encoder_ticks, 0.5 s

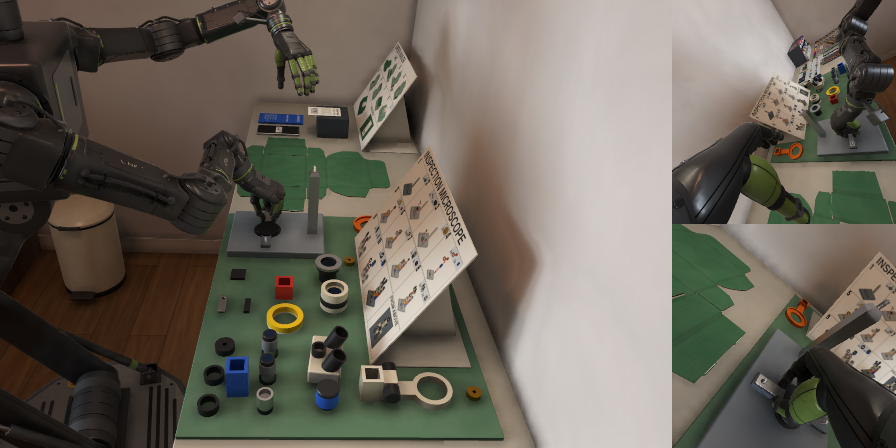R joints 58 -5 -88 75 21 -87 94, 480 118 48, 0 2 -100, 98 -18 0, 4, tips 16 32 124, 16 58 125, 7 45 63, -10 42 56, -22 42 51. L joints 76 49 -50 61 109 -88 -60, 567 314 312, 6 -17 -98, -31 93 -18, 96, tips 15 12 123, 21 -106 124, 4 -106 125, -13 -107 122, -28 -104 102. Torso joints 440. Base. Camera 322 -1031 778, 23 81 -54, 97 -24 6
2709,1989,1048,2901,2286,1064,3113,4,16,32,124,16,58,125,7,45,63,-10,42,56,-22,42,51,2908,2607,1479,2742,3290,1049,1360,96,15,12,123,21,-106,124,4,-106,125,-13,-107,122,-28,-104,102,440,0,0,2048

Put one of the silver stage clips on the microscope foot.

2717,1966,1046,2873,2297,1039,3091,0,17,45,120,18,46,121,7,45,63,-10,42,56,-22,42,51,2908,2607,1479,2743,3290,1049,1361,96,15,12,123,21,-106,124,4,-106,125,-13,-107,122,-28,-104,102,440,0,0,2048
